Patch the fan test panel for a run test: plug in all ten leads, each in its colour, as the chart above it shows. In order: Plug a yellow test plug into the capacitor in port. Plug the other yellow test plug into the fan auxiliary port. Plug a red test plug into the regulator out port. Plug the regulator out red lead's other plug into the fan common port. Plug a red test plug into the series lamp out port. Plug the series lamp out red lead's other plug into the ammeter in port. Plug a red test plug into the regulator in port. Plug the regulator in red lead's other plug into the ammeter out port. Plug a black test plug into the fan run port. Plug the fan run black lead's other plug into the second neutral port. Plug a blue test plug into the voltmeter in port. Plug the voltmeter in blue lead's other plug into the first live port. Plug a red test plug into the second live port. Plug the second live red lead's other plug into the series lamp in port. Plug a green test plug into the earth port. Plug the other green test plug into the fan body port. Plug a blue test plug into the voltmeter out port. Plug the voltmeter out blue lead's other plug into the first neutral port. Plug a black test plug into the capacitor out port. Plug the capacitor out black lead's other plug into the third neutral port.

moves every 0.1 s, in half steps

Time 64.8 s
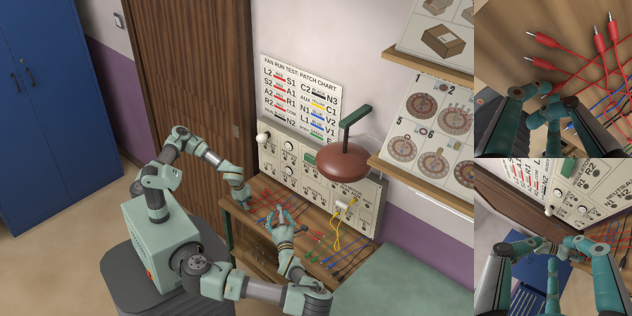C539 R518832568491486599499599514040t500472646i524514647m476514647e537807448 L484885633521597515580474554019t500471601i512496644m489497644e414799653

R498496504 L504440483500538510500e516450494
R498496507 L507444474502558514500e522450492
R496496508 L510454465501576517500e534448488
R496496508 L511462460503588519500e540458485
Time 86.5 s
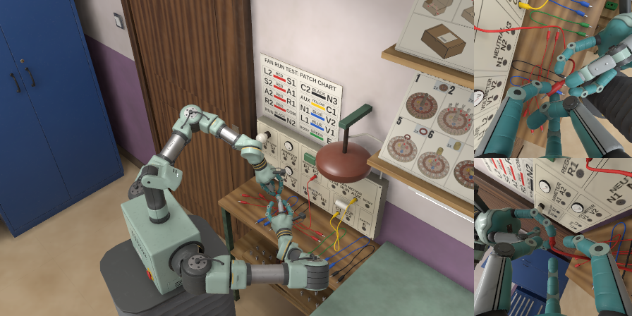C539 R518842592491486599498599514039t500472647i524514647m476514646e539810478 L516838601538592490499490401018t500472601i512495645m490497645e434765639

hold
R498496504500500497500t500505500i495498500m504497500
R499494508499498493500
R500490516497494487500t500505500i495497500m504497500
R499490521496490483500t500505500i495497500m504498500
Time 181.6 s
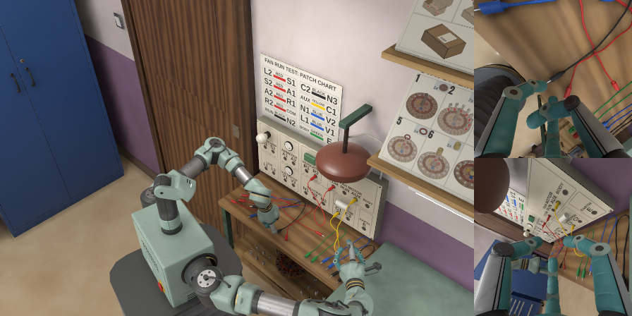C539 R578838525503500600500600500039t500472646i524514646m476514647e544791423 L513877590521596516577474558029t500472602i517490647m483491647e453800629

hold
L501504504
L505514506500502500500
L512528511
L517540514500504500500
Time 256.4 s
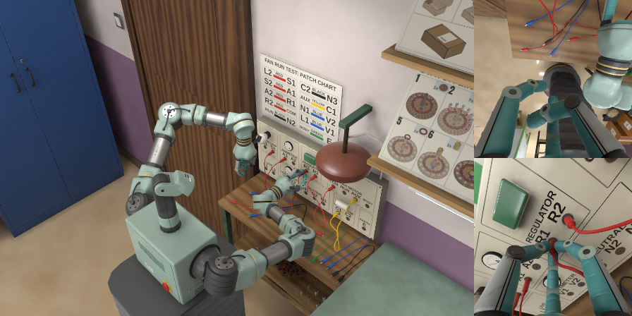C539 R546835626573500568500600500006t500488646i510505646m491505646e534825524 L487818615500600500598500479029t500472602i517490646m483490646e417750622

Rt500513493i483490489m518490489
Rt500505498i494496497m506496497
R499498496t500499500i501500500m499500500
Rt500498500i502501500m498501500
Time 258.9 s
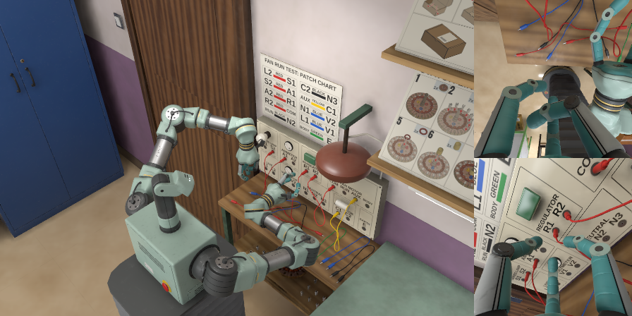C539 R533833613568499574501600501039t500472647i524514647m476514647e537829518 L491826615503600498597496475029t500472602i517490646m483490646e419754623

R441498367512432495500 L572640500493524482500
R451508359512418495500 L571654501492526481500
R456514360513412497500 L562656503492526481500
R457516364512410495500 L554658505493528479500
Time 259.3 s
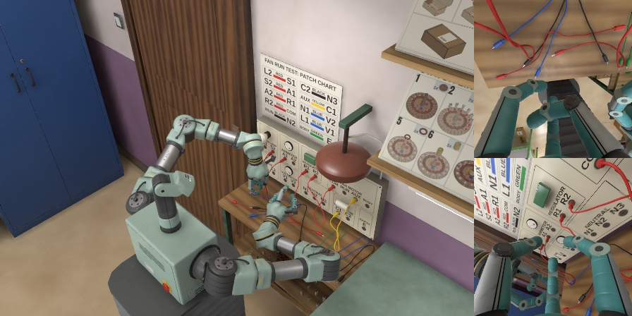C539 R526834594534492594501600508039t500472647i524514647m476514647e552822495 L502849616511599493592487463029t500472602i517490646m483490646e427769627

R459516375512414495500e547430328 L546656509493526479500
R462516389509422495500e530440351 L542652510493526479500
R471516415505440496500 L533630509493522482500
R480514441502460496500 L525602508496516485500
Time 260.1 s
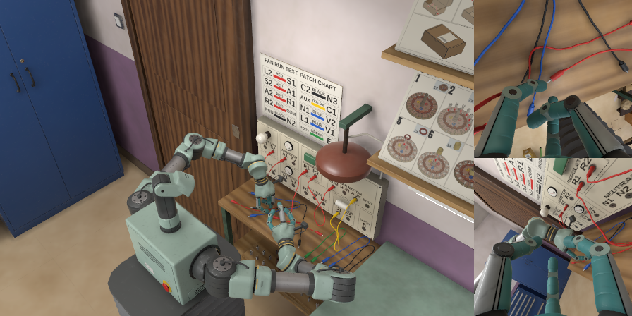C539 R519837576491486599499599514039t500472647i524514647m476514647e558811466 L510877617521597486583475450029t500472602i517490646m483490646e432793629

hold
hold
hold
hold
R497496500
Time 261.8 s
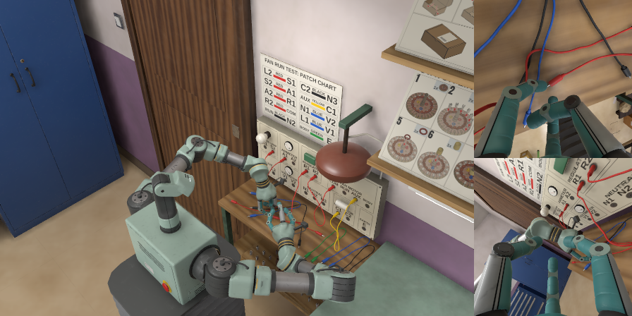C539 R519837576491486599499599514039t500472647i524514647m476514647e558811467 L513881616523597487584474452029t500472602i517490646m483490646e434796629

L520540486502494499500
L512532490500496500500
L508522494
L502512496
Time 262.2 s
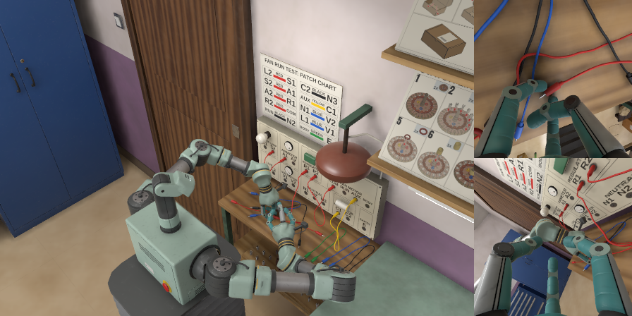C539 R519837576491486599499599514039t500472647i524514647m476514647e558811467 L515886615523597487585474453029t500472602i517490646m483490646e437800627

hold
Li500500501m500500501
hold
Lm500500502
Li500500502
Li492505501m508504501
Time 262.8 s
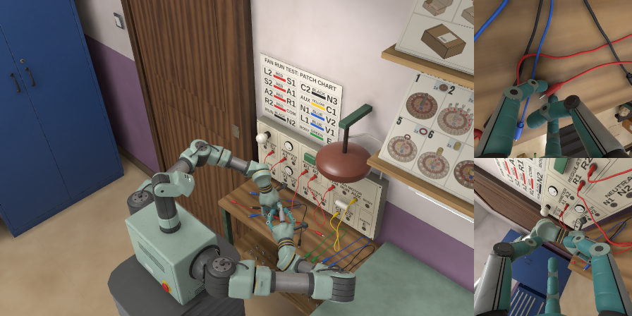C539 R519837576491486599499599514039t500472647i524514647m476514647e558811467 L515886615523597488585474453028t500472602i516491647m484491647e437800627

Li483510490m517509490
Li486508491m515508491
Li490502493m510503493
Li491498496m509500496
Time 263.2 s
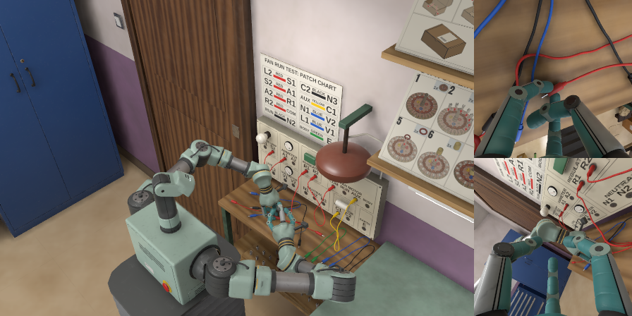C539 R519837576491486599499599514039t500472647i524514647m476514647e558811467 L516887615523597487585474453018t500472602i512498644m489498644e437801627

hold
Lt500500498
hold
hold
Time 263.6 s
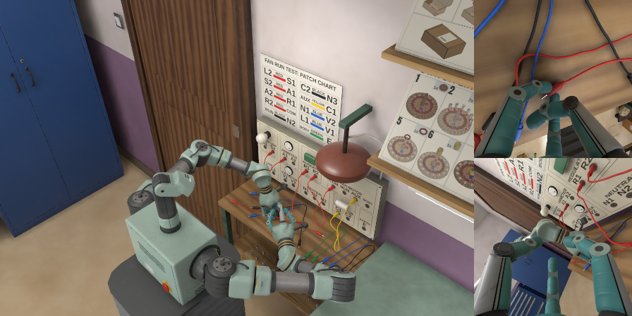C539 R519837576491486599499599514039t500472647i524514647m476514647e558811466 L515887615523597487585474453019t500472601i512496645m489497644e437801627

hold
L497490500
L497478500
L494454499502508499500
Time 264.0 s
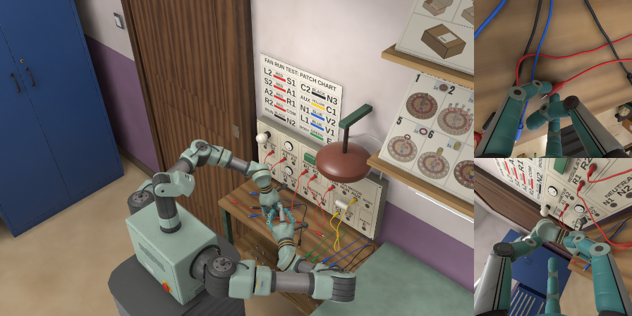C539 R519837576491486599499599514039t500472647i524514647m476514647e558811466 L515886615523597487585474453019t500472600i512496645m489497644e437800627

L492428496502518499500
L485402494506536498500
R494496505 L477384491509554495500
R485496520 L470376489516572492500
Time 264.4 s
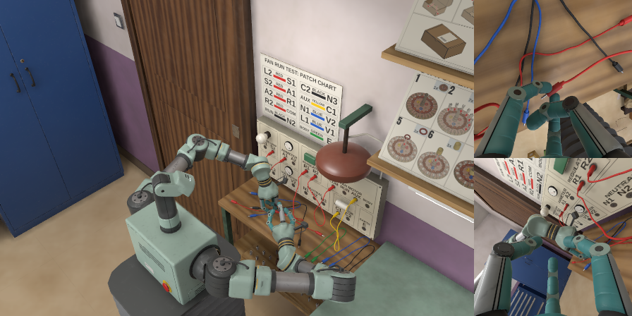C539 R519837576491486599499599514039t500472647i524514647m476514647e558811467 L514874615522597487577474442018t500472601i512496645m489497644e435792628

R474494540 L465372490521584485500
R458494569 L462372492525588480500
R446494592e488516611 L461374496527588473500
R443498604e481516625 L460378499527584470500
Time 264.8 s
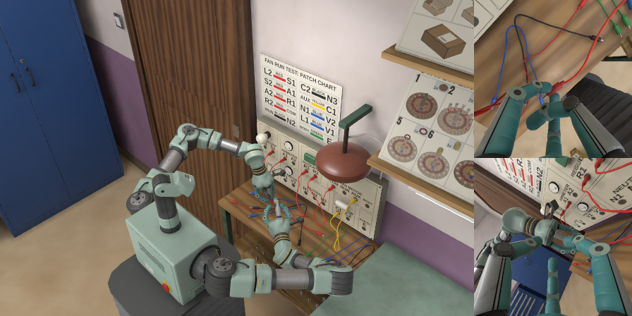C539 R514836584490486599499599514039t500472647i524514647m476514647e558813476 L509856613526596488543477412019t500472600i512496645m489497644e426780630

R445506606e476518624 L463386502528578469500
R458516597 L470408501525564474500
R469526585 L476432499522546479500
R484528565 L486458499513528487500
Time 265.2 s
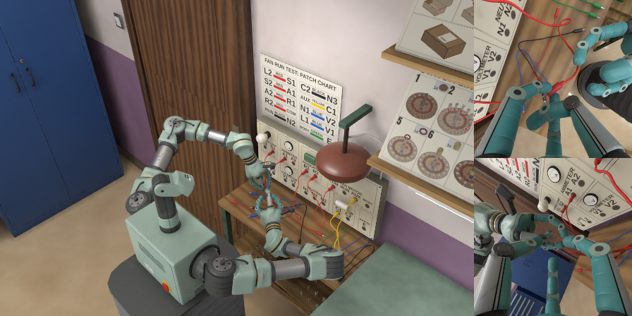C539 R507838599490486599499599514039t500472647i524514647m476514647e554816493 L505841614535593490506487401019t500472601i512496645m489497644e416773632

R491522546
R496514527 L497490497
hold
hold
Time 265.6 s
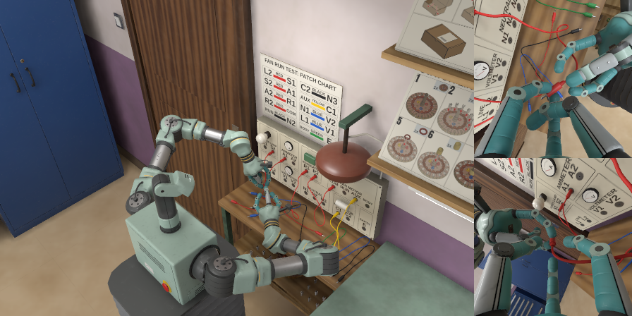C539 R506842605491486599499599514039t500472647i524514647m476514647e551819498 L504838614538592490500489401019t500472600i512496645m489497644e413772632

hold
hold
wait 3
L500498497
hold
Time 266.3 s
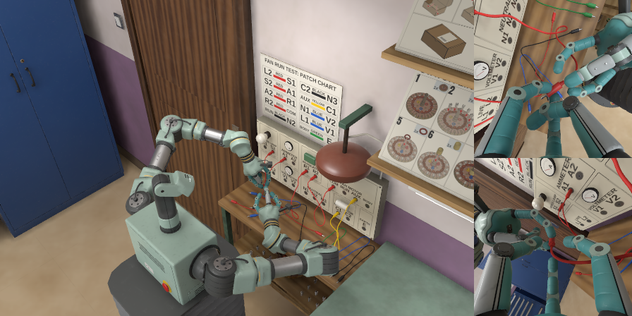C539 R506842606491486599499599514039t500472647i524514647m476514647e551819498 L504838614538592490500489401018t500472601i512496645m489497644e413772632

R500498497
hold
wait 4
R498496501499498498500t500504500i496498500m504498500
R498494507496496495500t500505500m505497500
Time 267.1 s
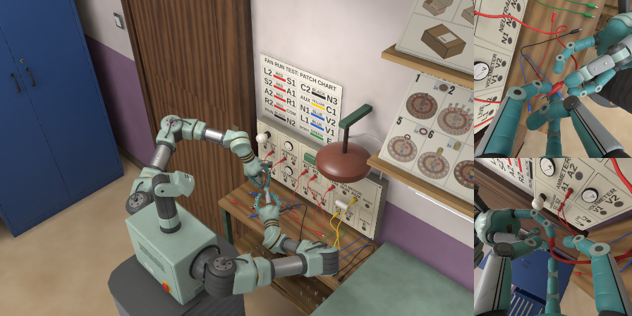C539 R506842605490486599499599514038t500473647i523513647m477513647e551819498 L504838614538592490500489401019t500472600i512496645m489497644e414772632

R497490513494494492500t500505500i496498500m505497500
R497488518491492492500t500505500i496497500m505497500
R497488518491492492500t500505500i496497500m505497500
R500490516492494494500t500505500i496497500m505497500
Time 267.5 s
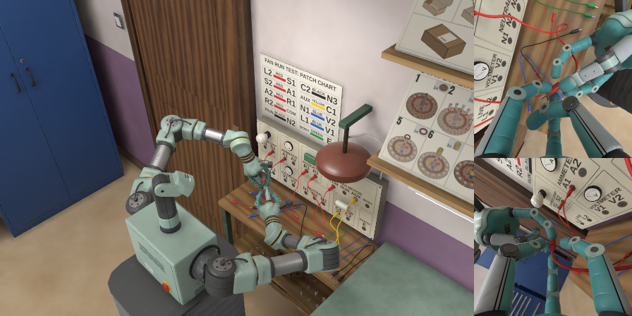C539 R506841608486490599502599510024t500480647i518510647m483510647e552815500 L504838614538592490500489401019t500472601i512496645m489497644e414772632

R499492508496496495500t500505500i495498500m505497500
R500496503t500505500i495498500m505497500
Rt500505500i495498500m505497499
Rt500505500i495497500m506497499
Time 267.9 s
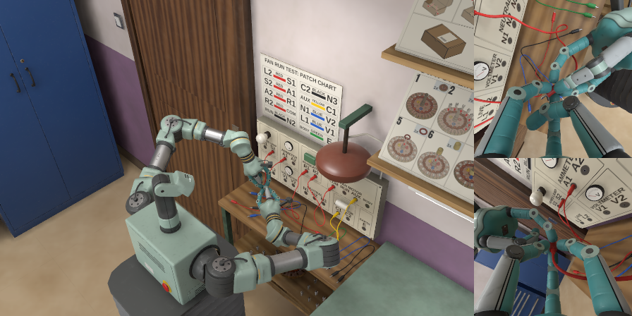C539 R506840609485492599504600509012t500486647i513508647m489506647e552812501 L504838614538592490500489401019t500472600i512496645m489497644e414772632

Rt500505500i495497500m505497500
Rt500504498i495497497m505497497
R499496498t500512493i484490489m516491489
Rt500520487i475485480m525485479
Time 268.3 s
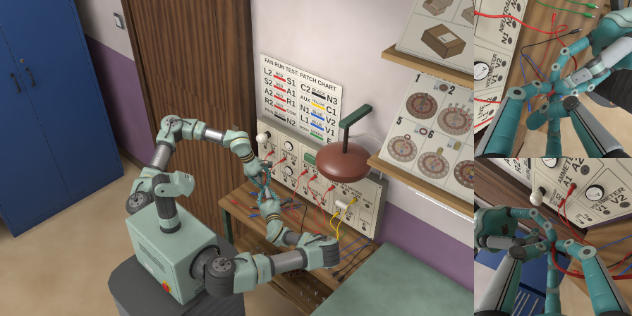C539 R506840609485492598504600509007t500488647i511506647m491505647e552812501 L504838614538592490500489401019t500472601i512495645m489497645e414772632

Rm525486480
Rt500515491i481489486m520489486
Ri481489487
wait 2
Lt500500501i508495499m492495499
hold
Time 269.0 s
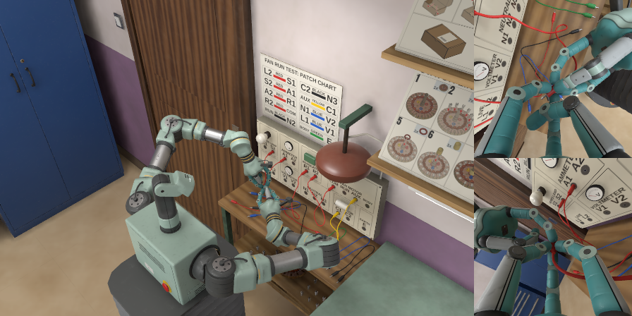C539 R506840609485492598504600509006t500489646i510506646m491505646e552812501 L504838614538592490500489401020t500472601i513495644m488496644e414772632

Lt500500502i508495499m492495499
Li505497501m494496501
Li500499502m499498502
Lt500500498i497500503m502499503
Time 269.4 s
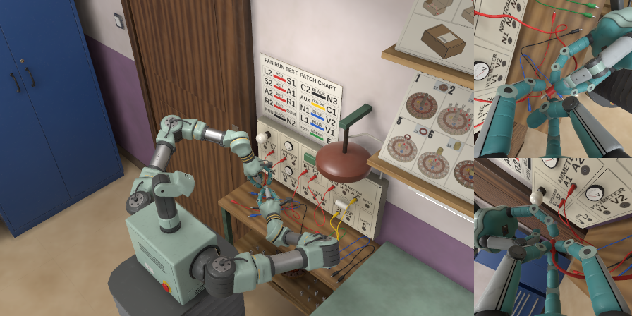C539 R506840609485492598504600509006t500489646i511506646m491505646e552812501 L504838614538592490500489401033t500472603i520490644m480491644e414772632

hold
hold
hold
L497486505
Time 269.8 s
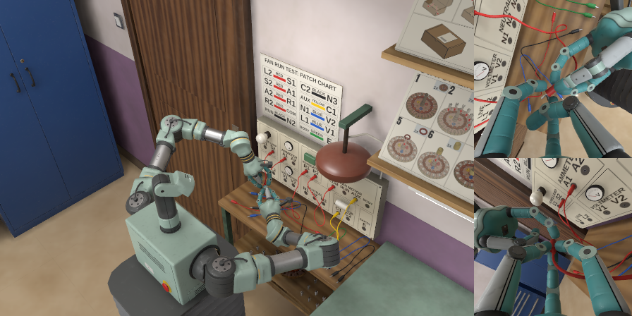C539 R506840609485492598504600509006t500489646i511506646m491505646e552812501 L504838614538592490500489401029t500472601i517490647m483491646e414772632

R499496498500502500500 L492476515501498502500t500500501
R500494503500510500500 L480464529503486503500
R502492509498520501500 L464458538506472508500t500500501e476462494
R507488521498542504500e478520542 L444464542509452514500t500500501e473452489
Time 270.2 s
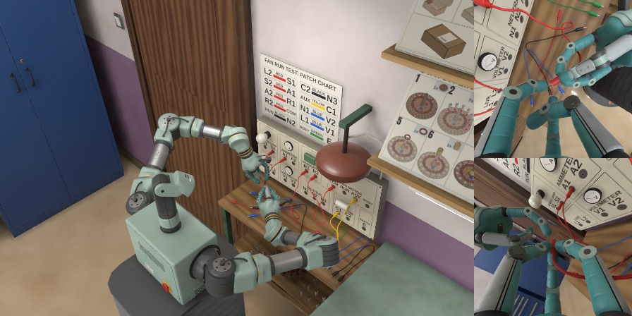C539 R507840610490492599504600508006t500489646i511506646m491505646e551813501 L501834618536593494507491401029t500472602i517490647m483491646e411770632

R513484531497562505500e463540562 L427474540511434519500e474444485
R518484540497580505500e443568581 L414488537512420524500
R521484545494590505500t500517490i478487484m522488484e419590596 L408494537512410527500
R521486547492596506500t500519488i475486481m524486481e395604608 L407498535509408529500
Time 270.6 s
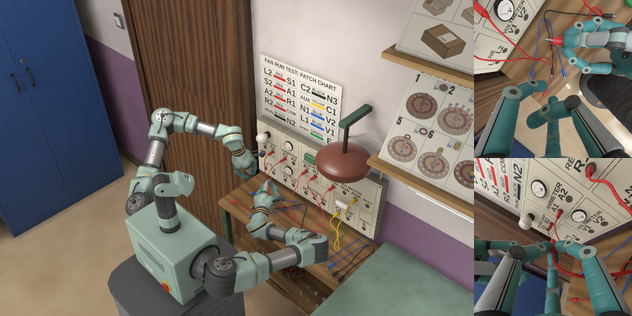C539 R511837617528493596504600506006t500489646i511506646m491505646e545820511 L489832625524596511546499411029t500472602i517490647m483491646e407762630

R525484549491598508500t500521487i473485479m527485479 L407498535506406529500
R529486551492590506500 L406500534503406532500
R538488555492578506500 L406498537500406531500
R550490557497556505500 L406498537496406532500
